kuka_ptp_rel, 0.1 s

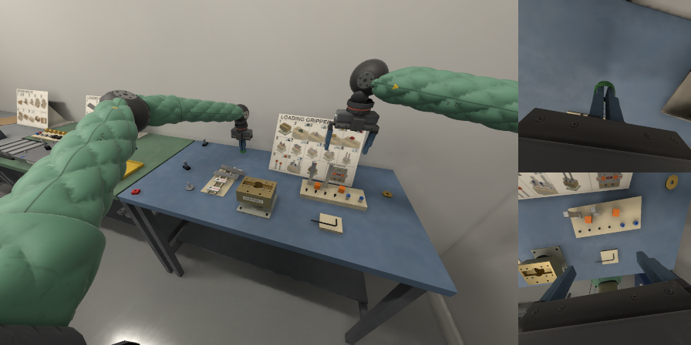R joints 103 43 -89 109 -78 97 -114, 724 -145 272, 0 0 -100, 0 -100 0, 110. L joints 102 32 -119 64 108 -74 22, 1002 317 69, 1 0 -100, -9 -100 -1, 5. Torso joints 621. Base. Camera 151 20 546, 79 19 -58, 23 -97 0

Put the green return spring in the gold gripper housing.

R: PTP_REL {A1 -0.16, A2 0.02, A3 -0.09, A4 0.06, A5 -0.17, A6 -0.15, A7 0.01}
L: PTP_REL {A1 1.27, A2 1.27, A3 -0.29, A4 4.35, A5 -0.67, A6 0.39, A7 2.86}
L: GRIP(10.0)
SET_torso({t1 2.6})
